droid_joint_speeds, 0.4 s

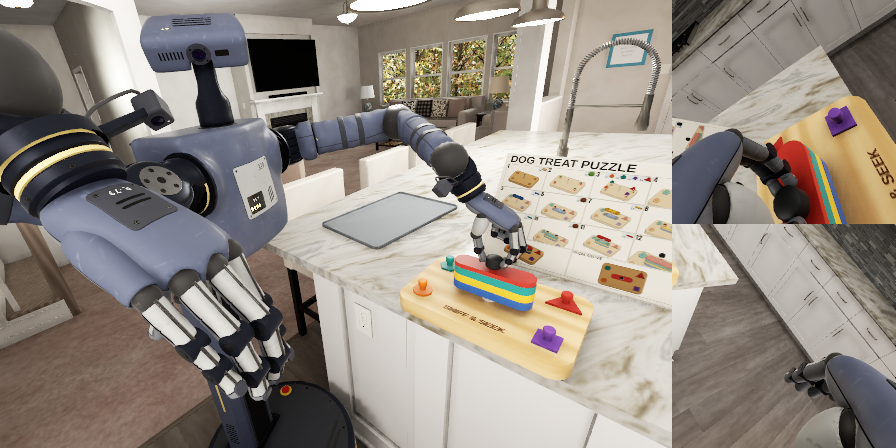R joints 45 124 -29 122 112 -58 14, 366 -439 1233, 0 0 -100, 100 0 0, 96, tips 15 -12 123, 21 106 124, 4 106 125, -13 107 122, -28 104 102. L joints 97 28 -102 93 63 -60 61, 617 58 1050, 0 1 -100, -97 24 0, 25, tips 16 -27 124, 24 -67 125, 6 -67 125, -9 -41 57, -21 -40 53. Torso joints 759. Base. Camera 540 -584 1409, -35 85 -40, 94 34 -9

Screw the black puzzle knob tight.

[0.00, 0.00, 0.00, 0.00, 0.00, 0.00, 0.00, 0.00, 0.000, 0.000, 0.000, 0.000, 0.000, 0.000, 0.000, 0.000, 0.000, 0.000, 0.000, 0.000, 0.000, 0.000, 0.000, -0.20, 0.12, 0.27, -0.38, 1.18, 0.38, -2.45, 0.90, -0.003, -0.001, 0.001, 0.000, 0.000, 0.000, 0.000, 0.000, 0.000, -0.002, -0.005, -0.004, 0.000, -0.002, -0.004, 0.000, 0.000, 0.000, 0.000]
